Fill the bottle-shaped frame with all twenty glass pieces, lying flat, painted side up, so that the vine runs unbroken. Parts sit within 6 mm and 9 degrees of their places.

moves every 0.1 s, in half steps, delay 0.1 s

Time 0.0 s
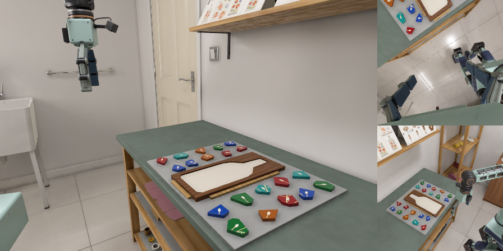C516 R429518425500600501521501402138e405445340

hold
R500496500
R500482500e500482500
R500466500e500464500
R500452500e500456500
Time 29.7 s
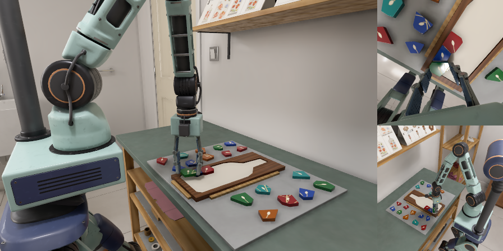C516 R500589433500600500597500478057e486439400

hold
hold
R498506499
R498512499
R497516500
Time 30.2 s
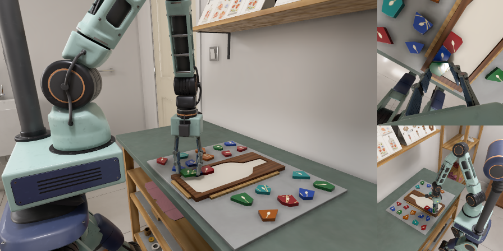C516 R499589433500600500597500477057e487439400

R499516502
R499510502
R499504502500500500510
R499502502500500500507
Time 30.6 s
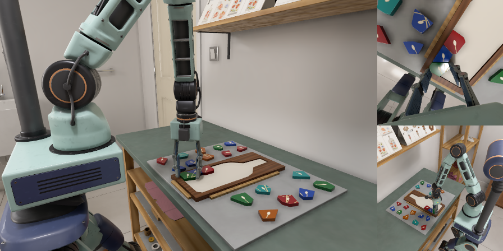C516 R499592434500600500597500477057e488441403

hold
hold
R501498498
R501484498
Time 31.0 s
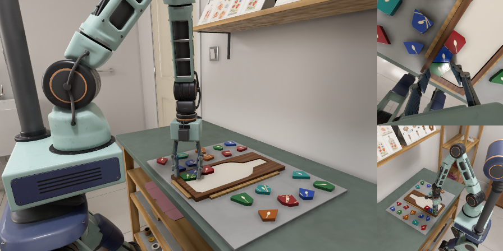C516 R499593434500600500597500477064e488441403

R500472503500498500484
R500472516500490500500
R504482535500478500500
R508490570500458500500
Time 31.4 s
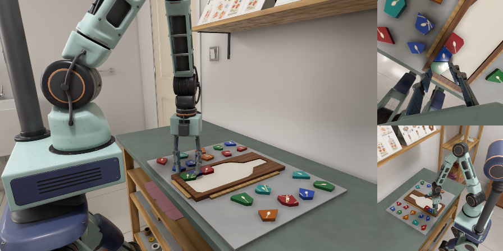C516 R499588435500600500598500481048e486439400

R510496599500442500500e540534524
R511504613500434500500e549546535
R511512610500434500500e546552542
R507516583501450498500e534546537
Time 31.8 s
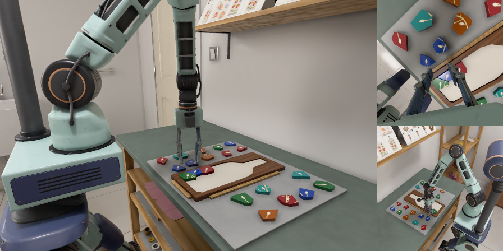C516 R501587454500600500598500520048e493445404

R504514551501470498500e520530525
R503508521501486498500
R502504507
R502500501503500500500
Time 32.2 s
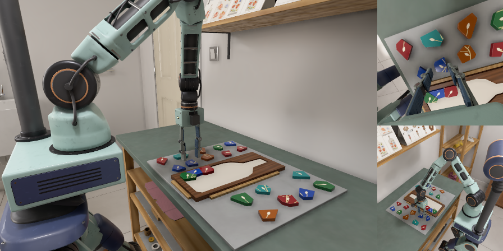C516 R502590466500600499589500545048e499452411

hold
hold
R500512500
R501522498
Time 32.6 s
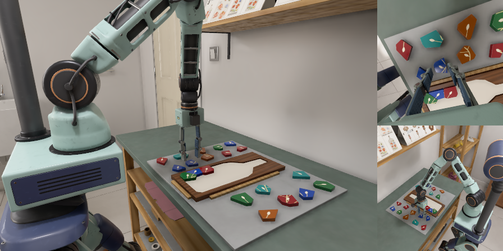C516 R502590467501600500589499545048e499452410

R500524500
R500518500
R500510500
R500504500500500500484
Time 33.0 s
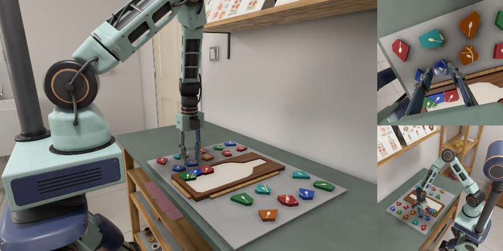C516 R502594467500600500589499545048e500455413

R500502500
hold
hold
hold
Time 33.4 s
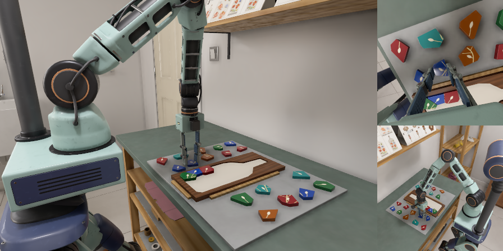C516 R502595467500600500589499545038e500455413

hold
R500498500
R500484500
R501470498500502500500
R501472493500514500500
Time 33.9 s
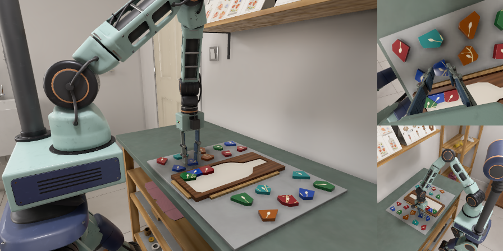C516 R502592467501600500589499545038e500454412

R501482487500530500500
R502488473499556502500
R500490460499580502500
R501492456500592500500
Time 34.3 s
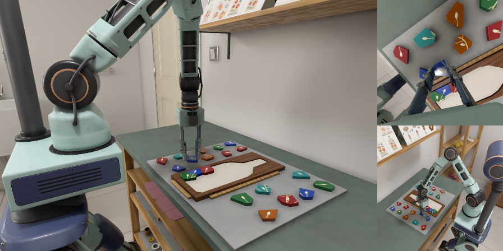C516 R503589462500600500599500515038e496449410

R501492456497594500500
R501494456497592500500e474476496
R501494456499594502500
R501496453500594500500
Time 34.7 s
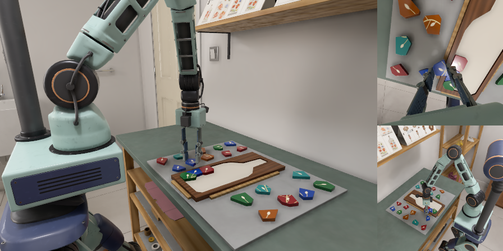C516 R503587453500600500585500447038e489443409

R502496454498592499500
R501498456498594499500
R501498456500594500500
R501498456500592500500
